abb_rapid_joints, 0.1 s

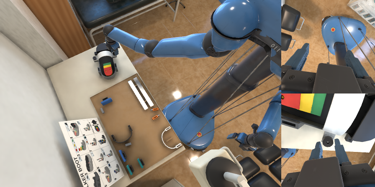R joints 84 42 45 0 -87 -77, 144 -798 98, 0 0 -100, -12 -99 0, 34. L joints 0 -46 140 0 -95 0, 166 215 105, 0 0 -100, 0 -100 0, 94. Torso joints 755. Base. Camera 563 -198 1121, -26 -22 -94, -63 78 -1
T_ROB_R: MoveAbsJ [83.8,42.0,45.4,0.0,-87.3,-76.9], vmax, fine, tool0;
T_ROB_R: g_MoveTo 33.8;
T_ROB_L: MoveAbsJ [0.1,-45.8,140.4,0.0,-94.6,-0.1], vmax, fine, tool0;
T_ROB_L: g_MoveTo 94.0;
Set_torso [754.6];
Set_base [0.0,0.0,0.0];

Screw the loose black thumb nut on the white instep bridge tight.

T_ROB_R: MoveAbsJ [83.8,42.4,43.2,0.0,-85.6,-76.9], vmax, fine, tool0;
T_ROB_L: MoveAbsJ [0.0,-45.7,140.4,0.0,-94.7,0.0], vmax, fine, tool0;
Set_base [0.0,-0.1,0.0];
